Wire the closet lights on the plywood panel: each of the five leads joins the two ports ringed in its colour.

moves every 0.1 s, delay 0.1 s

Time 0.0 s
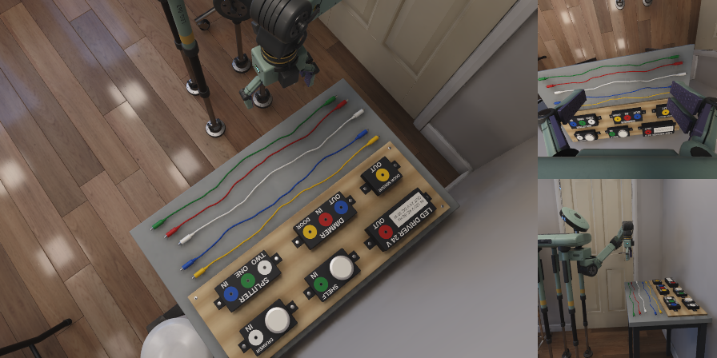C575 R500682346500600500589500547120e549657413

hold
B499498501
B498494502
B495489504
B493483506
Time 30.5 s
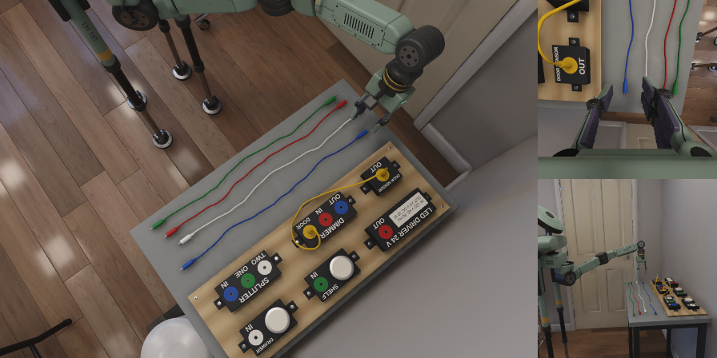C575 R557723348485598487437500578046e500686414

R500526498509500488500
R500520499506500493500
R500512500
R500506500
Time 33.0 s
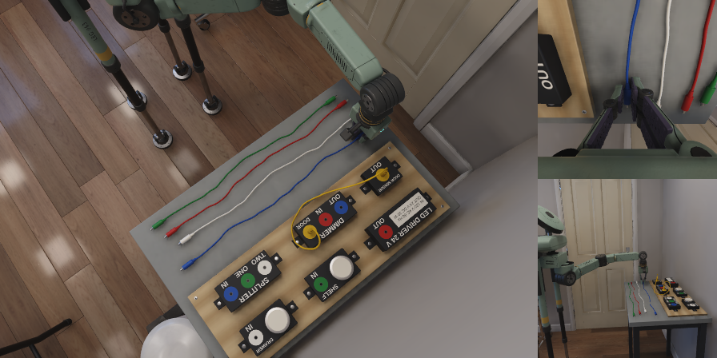C575 R557744347504600503439500579011e502691418

R500477500498497502500
R499461499496492505500
R497449497493486508500
R494439494488481511500
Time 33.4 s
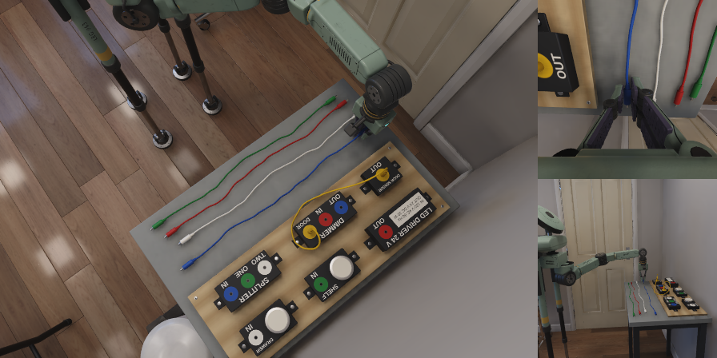C575 R557735347501600500435500576011e501687416

R490435490484477513500
R487438483481475513500
R484443476480474512500
R482452467478473510500
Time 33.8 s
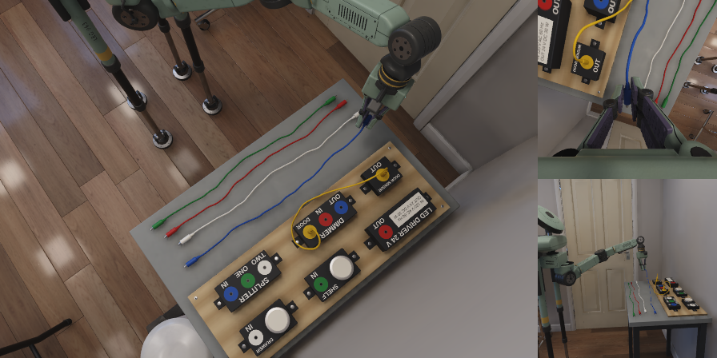C575 R553708342487596477414501551011e499679415

R481464460477473507500
R482480452476473505500
R484495447476473503500
R488514444476473501500
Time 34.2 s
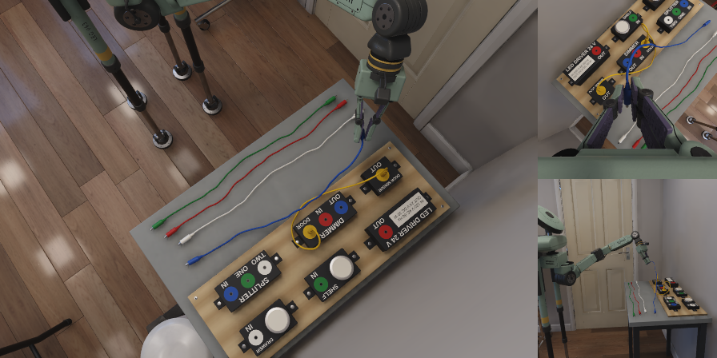C575 R546692326493582443401501513010e499679426

R491529447476473498500
R494541457478476496500
R496545469481481495500
R497547478485484495500
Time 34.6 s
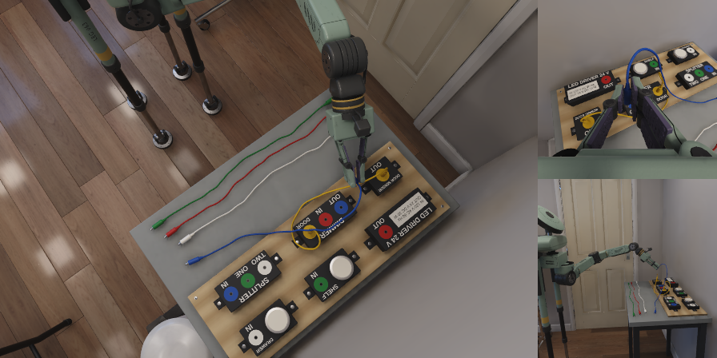C575 R542702304521559422403500474010e500686435

R497546485488487495500
R496539490492491496500
R497531494495495498500
R499518497497498499500
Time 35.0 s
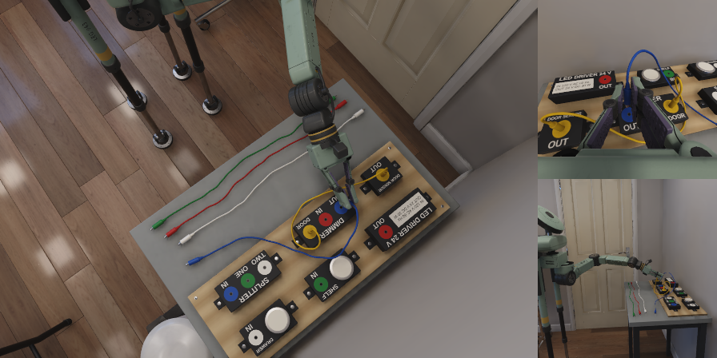C575 R541720297540543419410500456010e502694436

R500509499
hold
hold
hold
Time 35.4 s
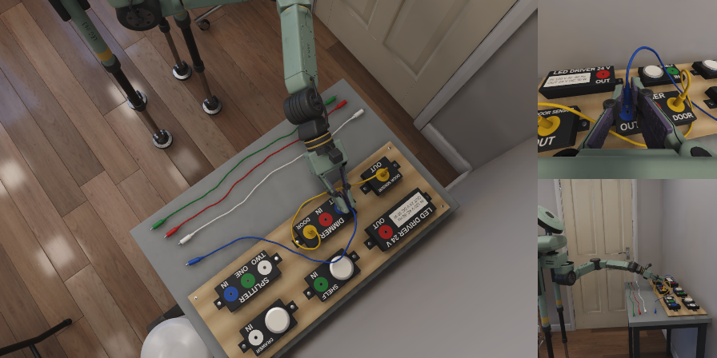C575 R541725296542540419411500454010e502701436

hold
R499505501
R498509501
R498510501500499499500
R499509500
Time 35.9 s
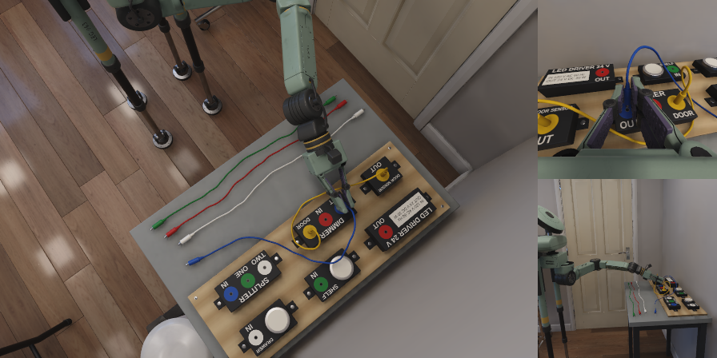C575 R541727297542540419411500454010e502702436

R500507500500500500500
R500505501
R499503503
R498503505
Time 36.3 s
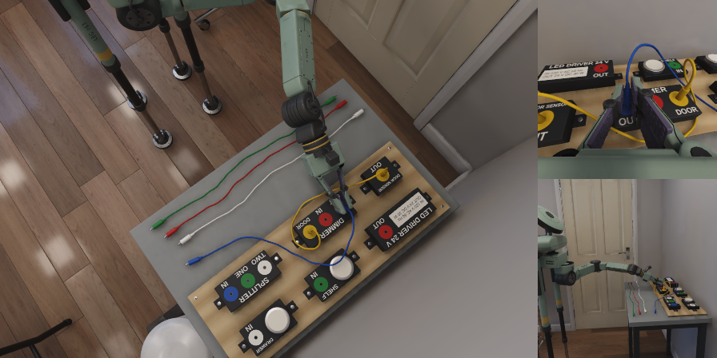C575 R541730297542540419411500454010e502705436

R497503507
R497505507
R498509506
R499513503e500500500
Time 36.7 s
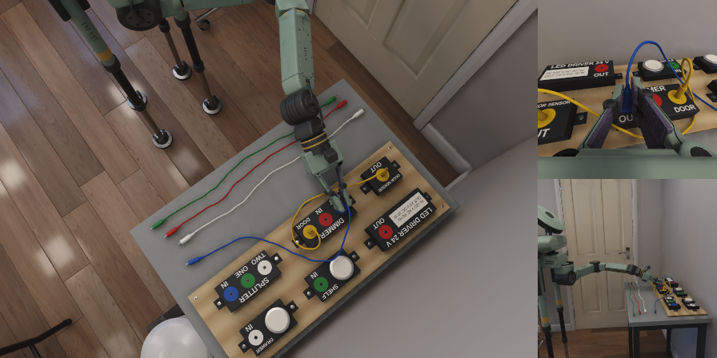C575 R540729298543539418411500454011e502707438

R500517502
R500516500
R500517500
R500515500
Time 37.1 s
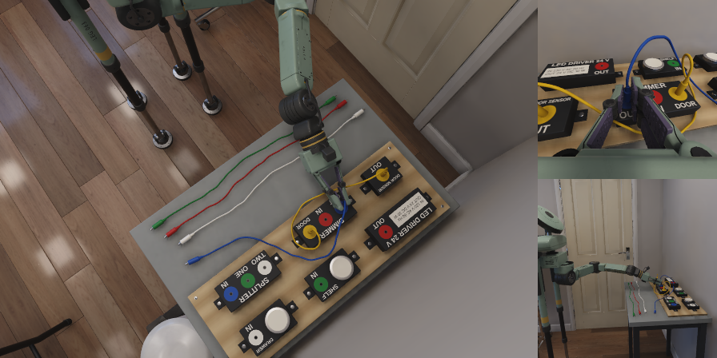C575 R539731299543537418411501454011e502708439

R500507500
R500501500
R500500500
hold
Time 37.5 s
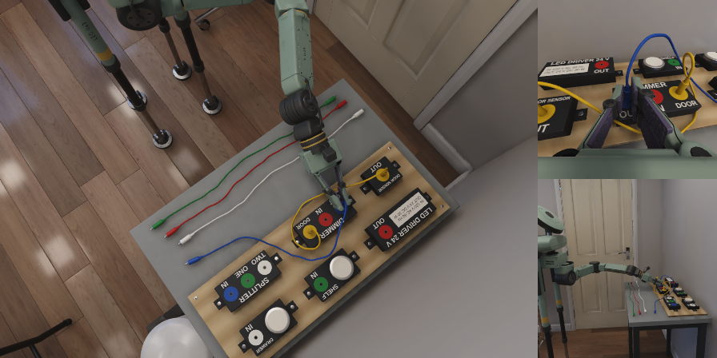C575 R540731299543539418411500454011e502707439

hold
R499500501501500500510
R499500501501500500506
hold
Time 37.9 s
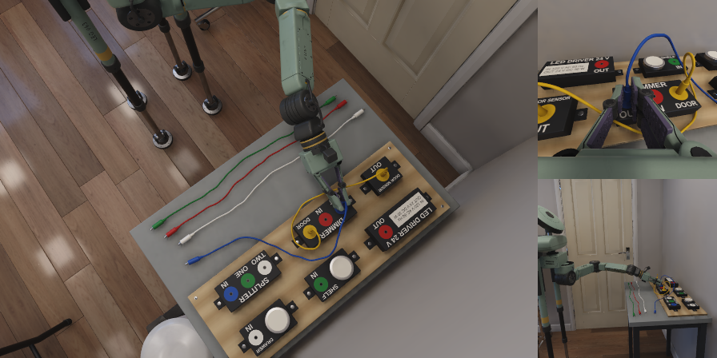C575 R540731299543540419411500454011e502706438

hold
hold
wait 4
R501494498
R502486496500500500483
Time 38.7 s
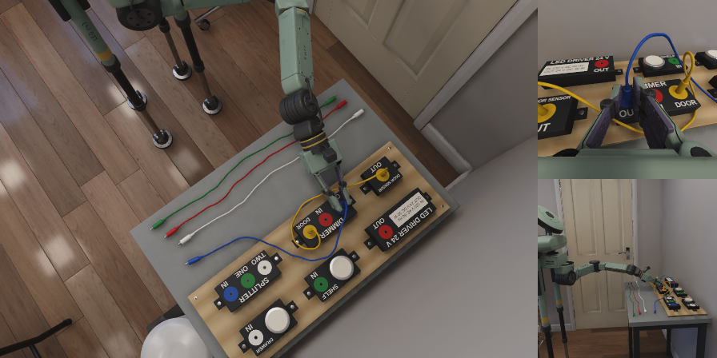C575 R539731299542541419411501454017e502705438

R502486497e500487497
Re500493498
hold
R500500500
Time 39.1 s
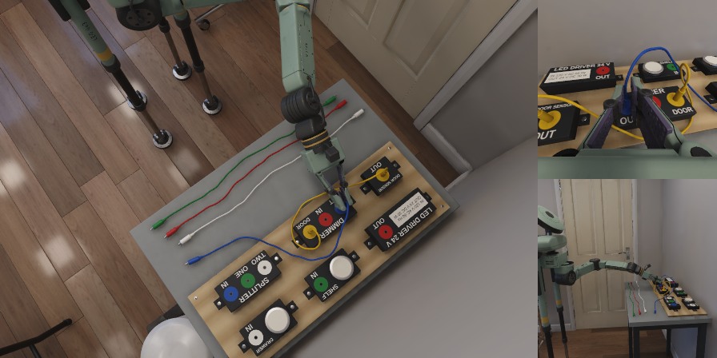C575 R540727298542541419411501454009e502702437

hold
hold
hold
R501507500
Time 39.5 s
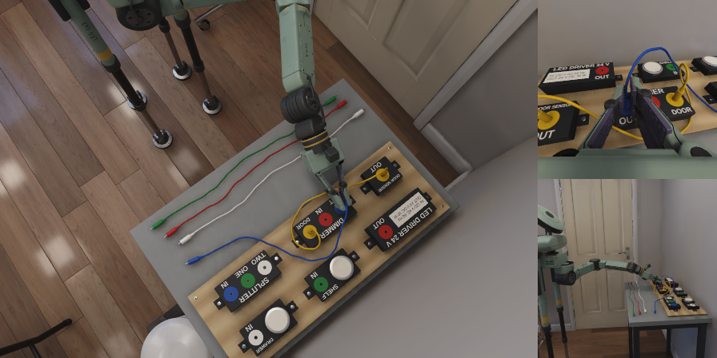C575 R540727298542541419411500454008e502702437

R501514500
R501520500
R502523500e501512499
R503522501e500505500
